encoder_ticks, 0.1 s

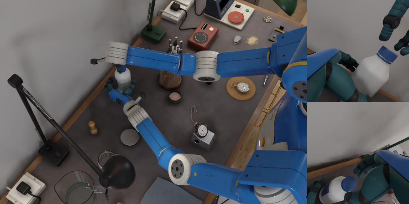R joints 57 8 -12 60 -16 -112 83, 701 -192 171, 0 0 -100, 28 -96 0, 46, tips 15 16 125, 24 77 125, 7 78 126. L joints 49 -2 -50 36 57 8 64, 704 -186 61, 22 -94 -25, -97 -23 0, 79, tips 16 1 125, 21 -93 125, 4 -93 125. Torso joints 607. Camera 270 595 1309, 19 -50 -85, -94 -34 -1
2698,2139,1910,2730,1862,779,2995,46,15,16,125,24,77,125,7,78,126,2600,2030,1478,2461,2694,2136,2774,79,16,1,125,21,-93,125,4,-93,125,607

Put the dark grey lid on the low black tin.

2698,2138,1909,2730,1862,778,2995,46,15,16,125,24,77,125,7,77,126,2547,2048,1553,2544,2678,2083,2704,78,16,0,125,21,-93,126,4,-93,125,607
